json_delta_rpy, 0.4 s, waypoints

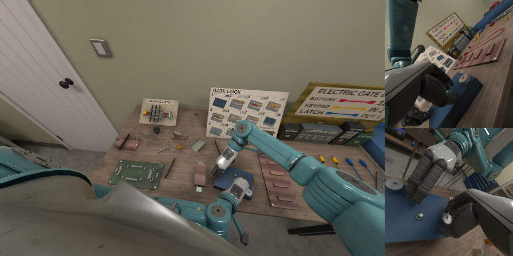R 385 24 51, 0 0 -100, -90 43 0, 38, tips 15 20 124, 21 73 125, 4 74 125. L 344 -61 54, 42 -8 -90, -88 21 -43, 18, tips 16 -32 122, 21 -65 125, 4 -65 125. Base. Camera 103 35 620, 60 30 -75, 45 -89 0

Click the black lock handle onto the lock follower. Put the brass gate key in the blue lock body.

{"right": {"position": {"x": 7.5, "y": -1.3, "z": 23.4}, "rotation": {"roll": 0.0, "pitch": 0.0, "yaw": -2.5}, "grip": 0.30, "thumb": {"thumb_x": 0.0, "thumb_y": 5.0, "thumb_z": 0.0}, "index": {"index_x": 0.0, "index_y": -5.0, "index_z": 0.0}, "middle": {"middle_x": 0.0, "middle_y": -5.0, "middle_z": 0.0}}, "left": {"position": {"x": -2.7, "y": 4.4, "z": -0.4}, "rotation": {"roll": 1.4, "pitch": 2.9, "yaw": 0.1}, "grip": 0.87, "thumb": {"thumb_x": -0.8, "thumb_y": 55.3, "thumb_z": -4.6}, "index": {"index_x": 0.0, "index_y": -16.0, "index_z": 1.0}, "middle": {"middle_x": 0.0, "middle_y": -16.0, "middle_z": 1.0}}}
